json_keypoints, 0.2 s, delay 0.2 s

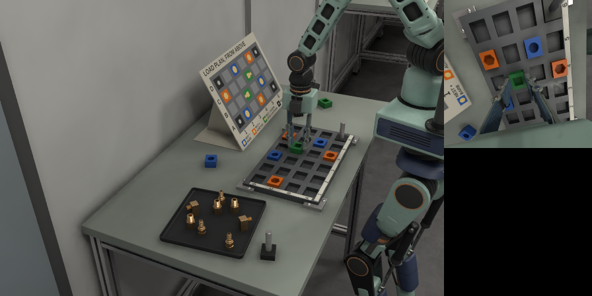R 316 231 54, 0 -1 -100, -96 -27 0, 35. Base. Camera -430 1372 871, 59 -62 -53, -74 -67 -4
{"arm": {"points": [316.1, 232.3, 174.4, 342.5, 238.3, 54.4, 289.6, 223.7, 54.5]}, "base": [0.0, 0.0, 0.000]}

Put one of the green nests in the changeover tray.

{"arm": {"points": [315.6, 232.3, 165.6, 337.0, 237.0, 45.6, 294.2, 225.2, 45.7]}, "base": [-0.1, 0.2, 0.000]}
